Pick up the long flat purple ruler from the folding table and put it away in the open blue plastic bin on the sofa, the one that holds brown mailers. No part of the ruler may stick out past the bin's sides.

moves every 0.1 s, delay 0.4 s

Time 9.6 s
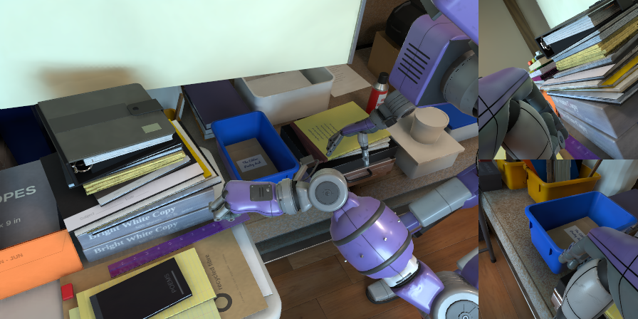C546 R583718464490593464413509549096t515488623i521606624m504606625r487607622e673636490 L489661369444583508583555508000t521456580i517452624m506456574r490460566e592666323

hold
L500500500
hold
hold
Rr500499500
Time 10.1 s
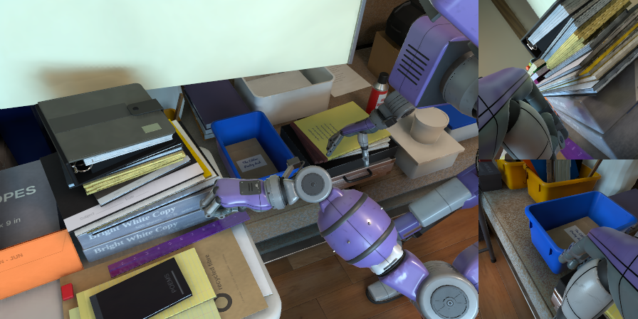C546 R583718464490593464413510549096t515488623i521606624m504606625r487607622e673636490 L485665372442582497582558503000t521456580i517452624m506456574r490460566e589665328

Ri501500500m501500500r500480501
Ri502500500m502500500r501448487
Rr502437457
Ri502500500r502456447
Rr502484459
Rr501498485
Rr500500494
Rt500502501i500494501m500497500r500500497 L499501500
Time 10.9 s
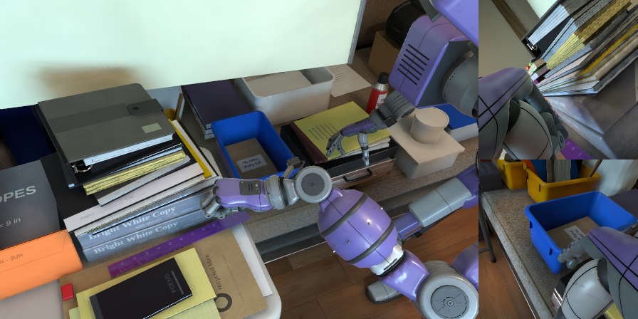C546 R583718464490593464413510549096t515488623i523605624m506606625r488556609e673635490 L485666372442582498582558503000t521456580i517452624m506456574r490460566e589665328

R499499499500499501500t500508501i500489501m500492500 L495505498
R497498497499498503500t500511501i500486501m500488500 L489510495
R493496494498496506500t500512501i500488500m500488500 L482517491
R489494492497494508500t500512500i500489500m500488500 L478523489
R486492489496492511500t500512500i500489500m500488500 L483523492
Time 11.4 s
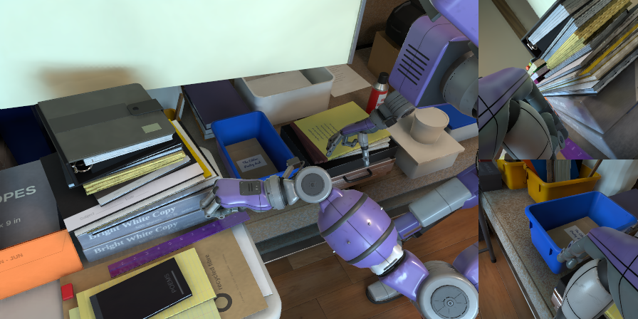C546 R583718464490593464413510549096t515488623i524604625m506606625r490540567e673635490 L485666372442582498582558503000t521456580i517452624m506456574r490460566e589665328

R483491487496491514500t500512500i500489500m500488500 L490519496
R481490486496490514500t500511500i500496500m500489500 L495513497
R481490486495490514500t500504500i500496500m501495500 L499508499
R480490486494490515500t500503500m501496500 L504505502
R480490485495489516500 L509503504
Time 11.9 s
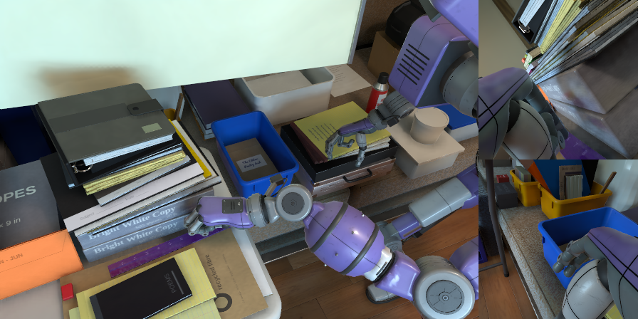C546 R578715460482589458409500541065t515506624i524584626m506588625r490540566e672636490 L476675368443582498582557503000t521456580i517452624m506456574r490460566e588665331

R480490485495489515500t501513498i499493499m500493498r500500498 L514503507
R480490486495490514500t500501500i500499500m500499500r500501500 L518503509e508508496
R479490486495490515500t499500500i500501500m500501500r500500501 L520503510i501503499
R480491486495490515500t499495501r500500501 L520503511i501504499
R480491486495490515500 L521503511i501505498
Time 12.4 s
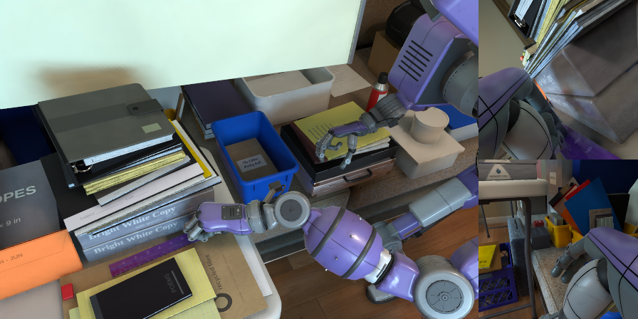C546 R567709451467577446406476523047t515515624i524577626m507577625r490540566e667643493 L477679368442582498581558503000t521456580i517450625m506456574r490460566e589667332

R479490486495489515500 L521502510
R479490485495489515500 L516503508
R479490485495489515500 L511502506i501507498
R479490486495490515500 L507498503i501506498
R479491486495490514500e470523498 L504492501i501507498
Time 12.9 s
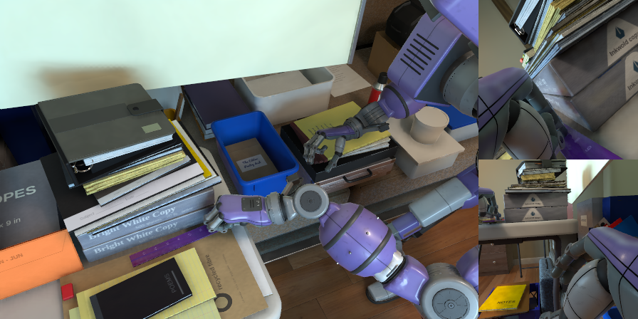C546 R556703443459561432413451508045t515517625i524576625m507577625r490540566e657653497 L487679373442581498581558503000t521456580i517449625m506456574r490460566e594672330

R478491485495489514500 L506482494e497493490
R479490485495489515500 L511474486i499498501e499491482
R479490485496490515500 L519475474e508494473
R478490486496490514500 L525476464e515495466
R478490485495490514500 L528477459i500498501e520494462
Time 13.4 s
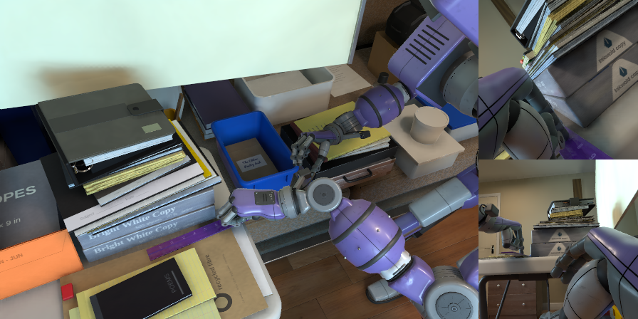C546 R544697434460542419430429498045t515517625i524577625m507577625r490540566e641666498 L493677376442582498582558503000t521456580i518456623m506456574r490460566e596674330

R478490485495490515500 L527479460
R478491485496490515500 L520485470
R477490485496489515500 L513490480
R478490485495489514500 L506496491
R478490485495490514500
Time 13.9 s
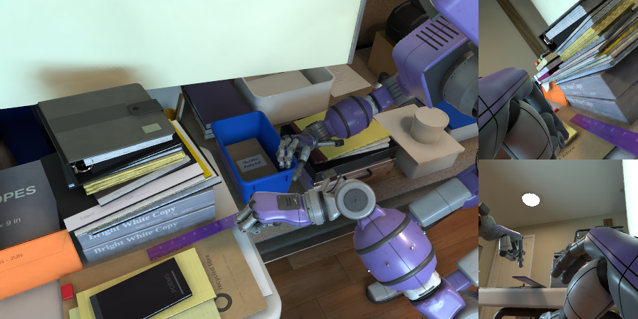C546 R532691425468523408454412493045t515517625i524577625m507577625r490540566e620676495 L504664360442582498581558503000t521456580i517454624m506456574r490460566e602670315

R479491484496490514500
R481492482497491512500
R484493479497493509500
R488494478498495507500
R492497478499497505500
